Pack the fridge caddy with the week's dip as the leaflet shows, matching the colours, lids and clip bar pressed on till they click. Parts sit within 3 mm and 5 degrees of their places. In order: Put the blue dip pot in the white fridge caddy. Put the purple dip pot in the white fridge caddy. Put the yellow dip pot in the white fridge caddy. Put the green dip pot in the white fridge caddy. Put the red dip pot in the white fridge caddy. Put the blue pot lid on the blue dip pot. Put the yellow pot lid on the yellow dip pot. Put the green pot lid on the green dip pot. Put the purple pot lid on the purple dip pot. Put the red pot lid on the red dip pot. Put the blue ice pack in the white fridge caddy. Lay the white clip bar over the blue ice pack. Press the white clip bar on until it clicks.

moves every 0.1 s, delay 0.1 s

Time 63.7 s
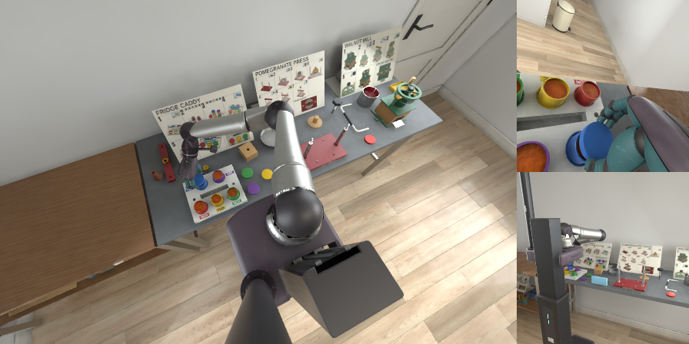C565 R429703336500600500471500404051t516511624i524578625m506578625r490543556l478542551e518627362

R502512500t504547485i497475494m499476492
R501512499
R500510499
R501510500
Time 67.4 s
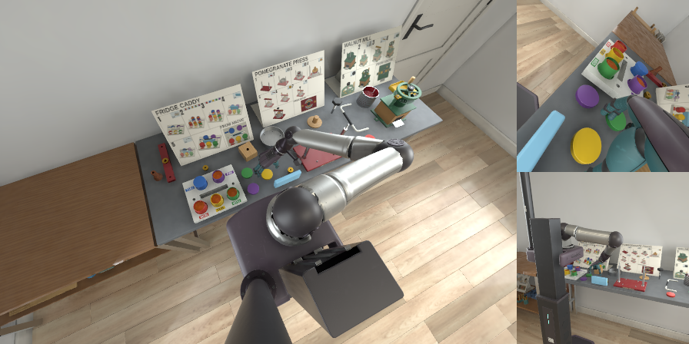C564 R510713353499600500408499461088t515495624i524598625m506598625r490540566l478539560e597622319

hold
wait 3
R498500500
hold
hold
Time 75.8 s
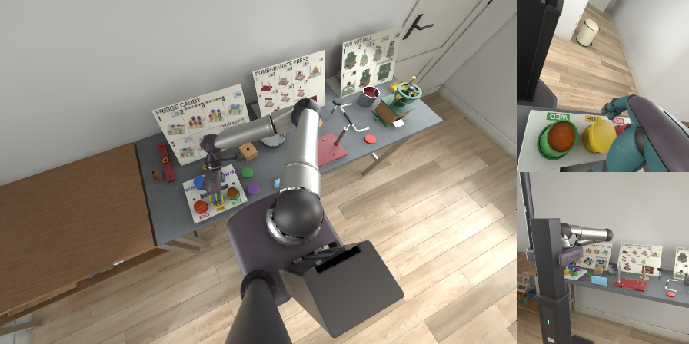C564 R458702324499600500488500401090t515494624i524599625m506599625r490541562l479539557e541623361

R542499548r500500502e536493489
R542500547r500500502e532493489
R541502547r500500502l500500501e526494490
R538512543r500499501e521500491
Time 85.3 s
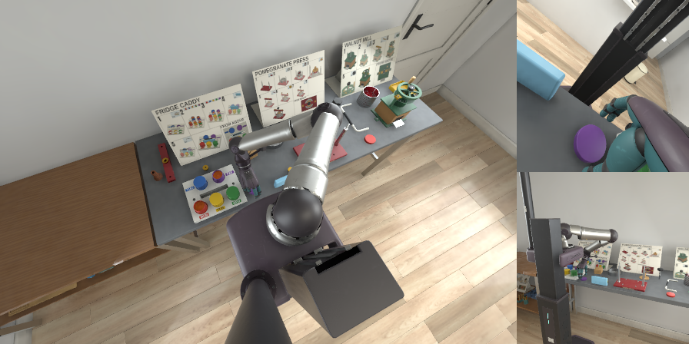C564 R493718333500600499539500408078t515501624i524593625m507593625r490540566l479539560e555624356

Rt500506500i500495500m500495500
R500502499501500500500t500506500i500495500m500495500
R500500499t500505500i500495500m500495500
Rt500505500i500495500m500495500
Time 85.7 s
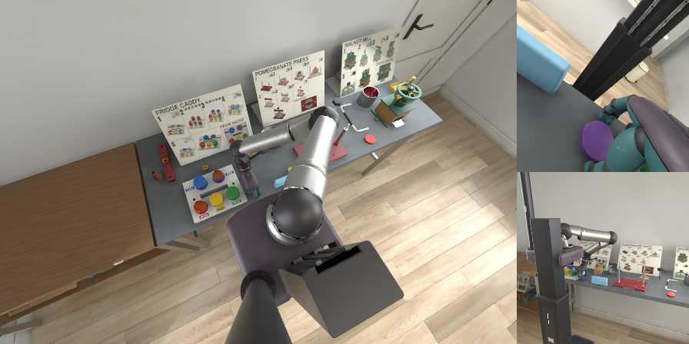C564 R493722333500600500539500408064t515508624i524587625m507587625r490540566l479539560e554627356

Rt500504500i500495500m500495500
Rt500504500i500495500m500495500
Rt500499500i500501500m500499500
Rt500509500i500497500m500497500l500500499
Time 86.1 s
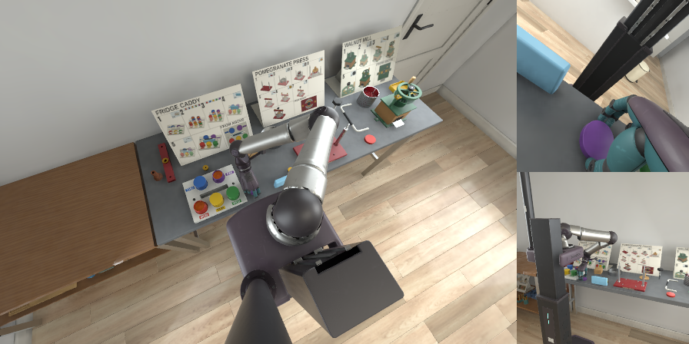C564 R493722333500600500539500408055t515511624i524581625m506581625r490540566l479539560e554627356

Rt501518498i499493499m500493498r500500497l501500497
Rt501525496i499488499m500489498
Rt501523496r500500497l501501497
Rt501524496i499487499m500488498r500500497l501500498
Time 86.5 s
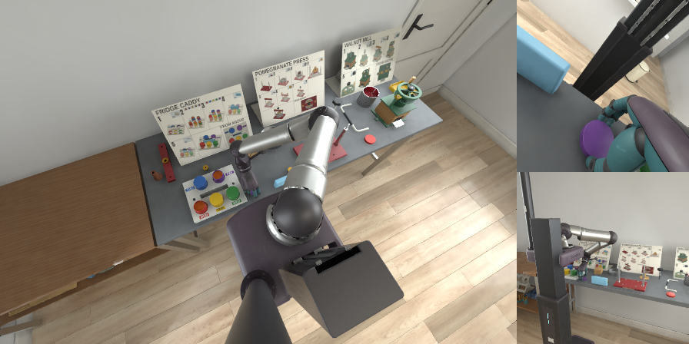C564 R493722333500600500539500408052t515514624i524581625m506581625r490540563l479539557e554627356

Rl500500498
Rr500500497l500500498
R500498499
R500488499500502500500r500501497l500501498
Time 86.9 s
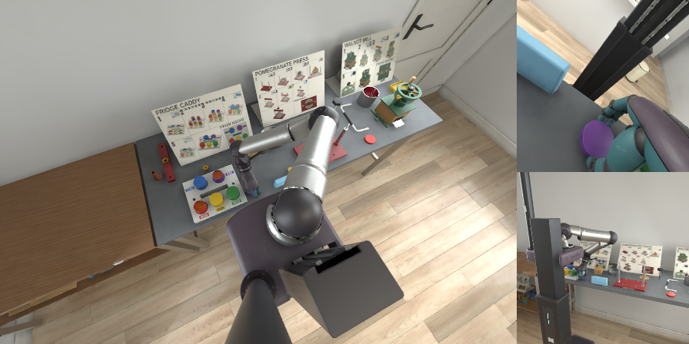C564 R493722333500600500539500408052t515514624i524581626m506581625r491540560l479540554e554627356

R499476500500504500500
R493461502500509500500e512482498
R486453504500514500500t502524495r499501498l500501499
R474454507500519500500
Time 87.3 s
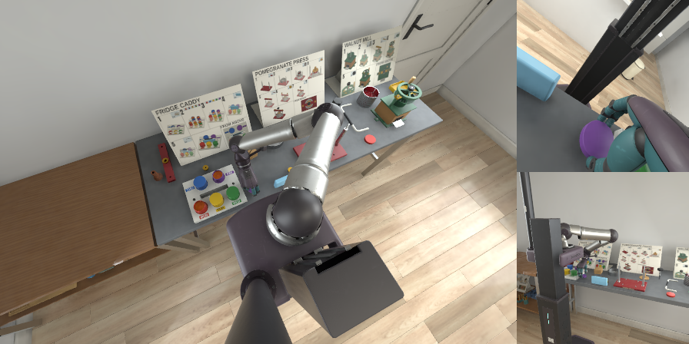C564 R491713333500600500533500406052t515514624i524581626m506581625r491541557l479541552e556623356

R464461510500521500500
R456473512500522500500i498487498r500502499l500501499
R452483513500521500500e479504508
R450492514500521500500
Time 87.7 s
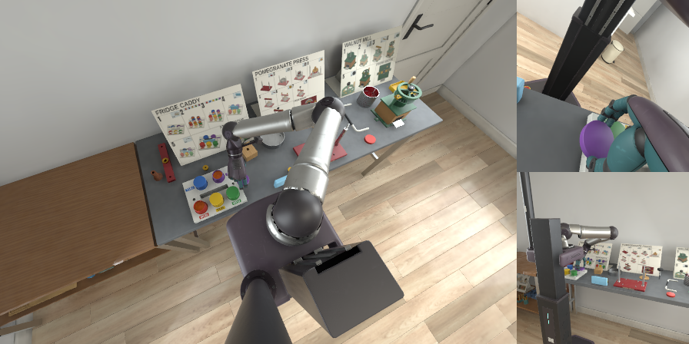C564 R479701337500600500509500400052t515514624i524581626m506581625r490543556l478542551e555618357

R448497515500521500500
R446500516500521500500
R447503516500520501500e468511507
R455505513500516501500e472512505
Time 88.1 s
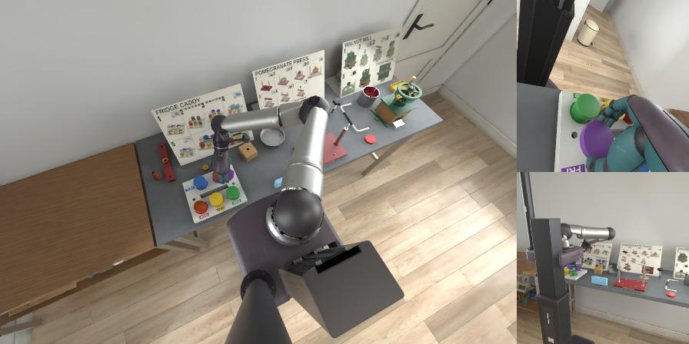C565 R463699342501600500487500401052t515514624i524581625m506581625r490543556l478542551e545620360

R467507509501511501500e478511503
R481505504
Rt503524496
R499500500
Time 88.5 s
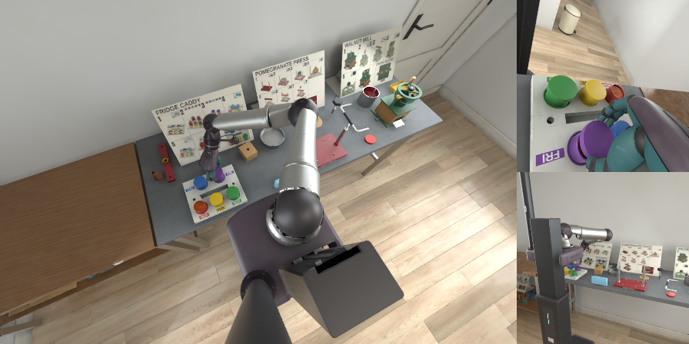C565 R450702346500600500471500404052t515514624i524581625m506581625r490543556l478542551e537624361

hold
hold
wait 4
R501504500t503536491i498482497m499483495r500500501
R501509500499501500500t504545485i498477495m499478493
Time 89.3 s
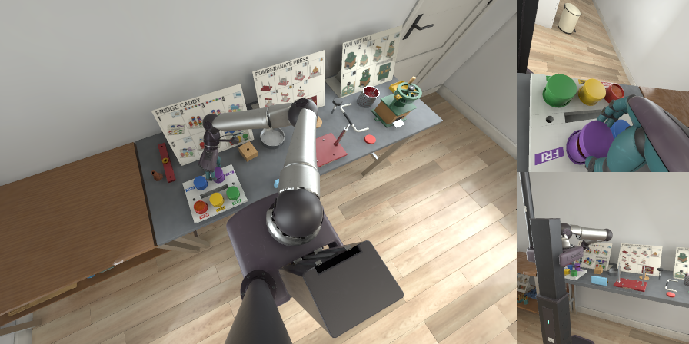C565 R449702346500600500471500404052t516514624i524581625m506580625r490543556l478542551e537624361

R501513499i498476495
R501513499t504546484i498475495m500477493
R501511499r500500499
R500510499
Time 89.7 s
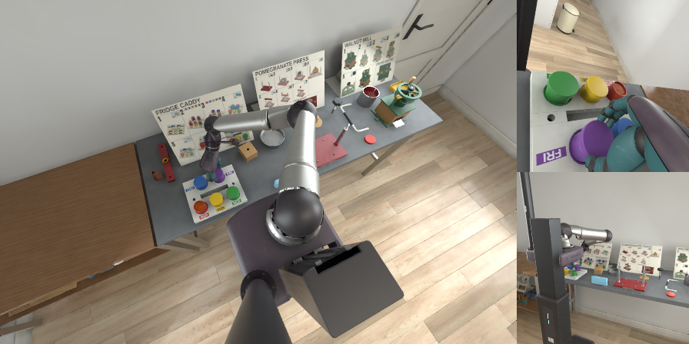C565 R449706346500600499470499404051t516514624i524580625m505580625r490543556l478542551e537626361

R500510499
R500510499
R501509499
R501510499
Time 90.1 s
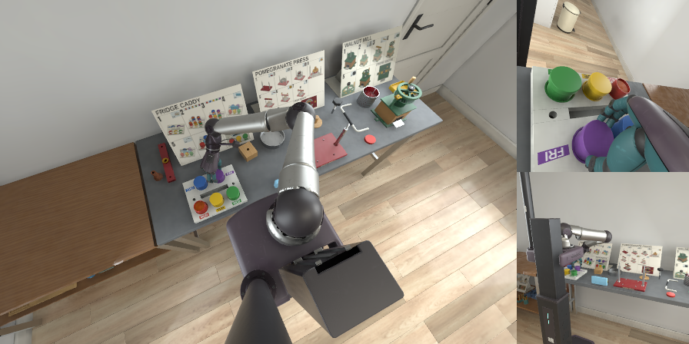C565 R449709346500600499470499405050t516514624i525580625m506580625r490543556l478542551e536628361

R501511499
R501512499
R501511499
hold
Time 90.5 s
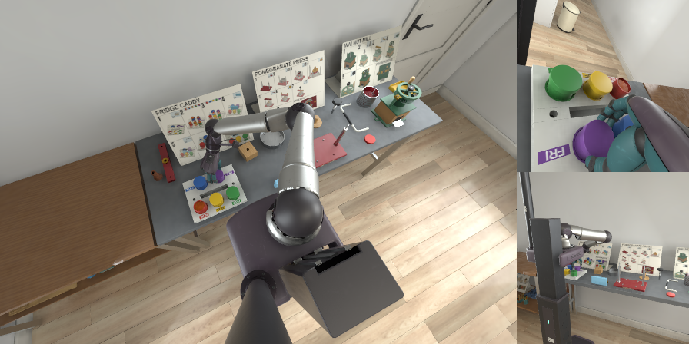C564 R449710347500600499470499405050t516514624i525580625m506579625r490543556l478542551e535628361

hold
hold
Rt501525495i498488498m500488497
R501507499t500499500i500499500m500499500
R501504499t500498500i500502500m500502500
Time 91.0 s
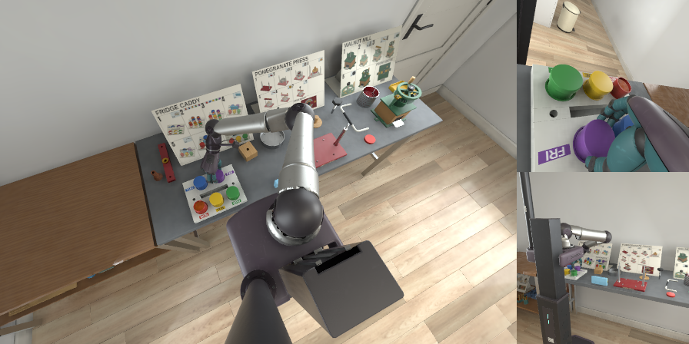C564 R449710347500600499470499404051t516514624i525580625m505579624r490543556l478542551e535628361

R501497500t500497500i500504501m500504501e501500500
R501481500500501500500t500490499i500510500m500511500r500499502l500499501e505491501
R502464500500502500500t500480499i499517500m501522500r500496504l501497503e511483501
R503448500500506500500t499485499m501514500r500499505l500499504e516473501
